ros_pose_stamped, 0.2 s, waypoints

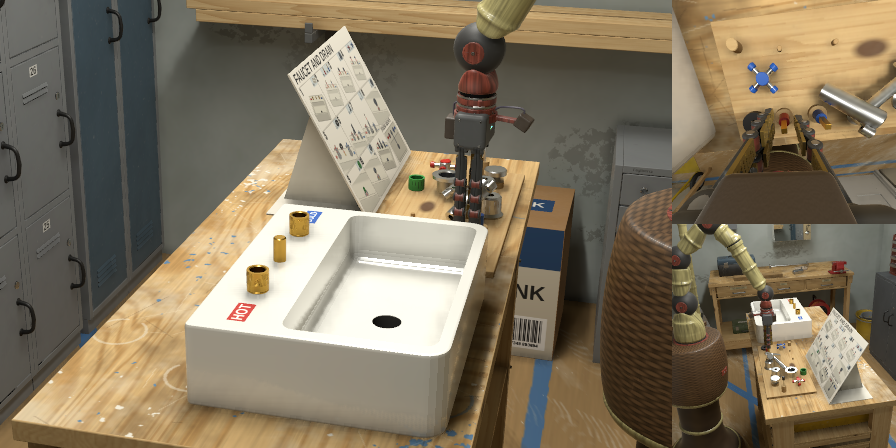R 424 114 932, 0 0 -100, 34 -94 0, 32. Base. Camera -469 1630 1606, 57 -73 -37, -79 -62 2
pose: {position: {x: 0.4236, y: 0.1142, z: 0.9318}, orientation: {x: 0.985, y: 0.173, z: -0.002, w: 0.002}}
gripper: {position: 0.0319}
base: {forward: 0.0000, left: 0.0000, turn_left: 0.000}

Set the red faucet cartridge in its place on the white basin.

pose: {position: {x: 0.4234, y: 0.1140, z: 0.9281}, orientation: {x: 0.985, y: 0.174, z: 0.000, w: 0.001}}
base: {forward: -0.0001, left: 0.0002, turn_left: 0.000}
